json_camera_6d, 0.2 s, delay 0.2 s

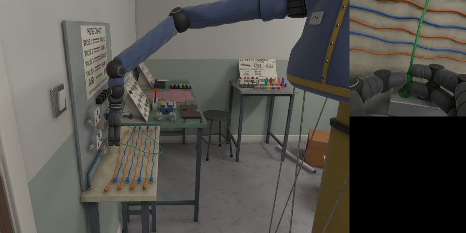R -292 131 1303, -9 95 30, 15 31 -94, 3, tips 0 -13 159, 15 13 159, -15 13 161. Base. Camera 606, 1 -95 -32
{"arm": {"position": [-0.292, 0.131, 1.303], "rotation": [0.984, 0.039, 0.172, 0.151, 0.314, -0.937], "gripper": 0.003, "thumb": [0.000, -0.013, 0.159], "index": [0.015, 0.013, 0.159], "middle": [-0.015, 0.013, 0.161]}, "base": [0.000, 0.000, 0.000]}

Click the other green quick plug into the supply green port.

{"arm": {"position": [-0.302, 0.130, 1.303], "rotation": [0.984, 0.041, 0.173, 0.151, 0.315, -0.937], "gripper": 0.000, "thumb": [0.000, 0.005, 0.147], "index": [0.015, 0.000, 0.152], "middle": [-0.015, -0.004, 0.151]}, "base": [0.000, 0.000, 0.000]}
